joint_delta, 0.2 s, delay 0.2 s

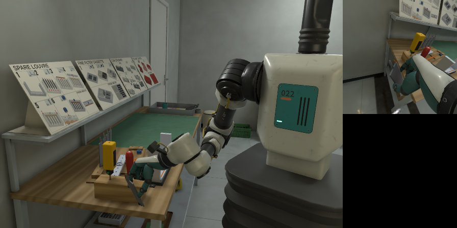R joints -43 27 140 -30 -95 122, 203 -414 146, 39 -17 -91, -14 -98 13, 26, tips 14 18 124, 14 74 125, 7 45 63, -10 43 55, -22 42 51. Torso joints 449. Base. Camera 717 167 580, -74 -63 -23, -65 76 2

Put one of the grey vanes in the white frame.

R498501501500500502485t501517497i502482496m500500500r500500500l500500500 B494498465
